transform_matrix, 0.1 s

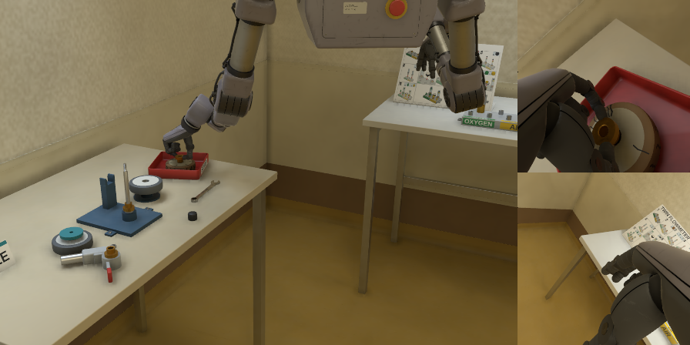R 522 -339 325, 0 0 -100, 100 0 0, 96, tips 15 -12 123, 26 105 124, 5 106 125, -16 106 122, -40 102 103. L 506 478 41, 1 2 -100, -50 -87 -2, 15, tips 15 -25 108, 23 -66 110, 5 -44 63, -12 -42 57, -28 -39 52. Base. Camera -1372 304 737, 93 -5 -37, -5 -100 0
right matrix: -0.001 1.000 0.000 0.522 1.000 0.001 0.000 -0.339 0.000 0.000 -1.000 0.325; gripper: 0.096; thumb: 0.015 -0.012 0.123; index: 0.026 0.105 0.124; middle: 0.005 0.106 0.125; ring: -0.016 0.106 0.122; little: -0.040 0.102 0.103
left matrix: 0.868 -0.497 0.010 0.506 -0.497 -0.867 0.015 0.478 0.001 -0.019 -1.000 0.041; gripper: 0.015; thumb: 0.015 -0.025 0.108; index: 0.023 -0.066 0.110; middle: 0.005 -0.044 0.063; ring: -0.012 -0.042 0.057; little: -0.028 -0.039 0.052
base: 0.000 0.000 0.000

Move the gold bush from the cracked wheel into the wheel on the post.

right matrix: -0.001 1.000 0.000 0.522 1.000 0.001 -0.001 -0.339 -0.001 0.000 -1.000 0.325
left matrix: 0.868 -0.496 0.012 0.497 -0.496 -0.868 0.015 0.482 0.003 -0.018 -1.000 0.051; gripper: 0.001; thumb: 0.016 -0.030 0.107; index: 0.022 -0.060 0.107; ring: -0.012 -0.042 0.056; little: -0.027 -0.039 0.052
